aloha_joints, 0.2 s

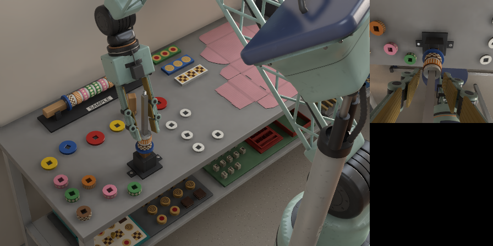R joints -7 43 108 7 55 8, 621 113 171, -44 5 -90, -11 -99 0, 50. Torso joints 151. Base. Camera -367 886 1463, 51 -48 -71, -65 -76 4
[-0.131, 0.752, 1.880, 0.127, 0.960, 0.140, 0.28, 0.151, 0.000, 0.000, 0.000]

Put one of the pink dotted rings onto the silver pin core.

[-0.130, 0.752, 1.870, 0.128, 0.961, 0.138, 0.31, 0.151, 0.000, 0.000, 0.000]
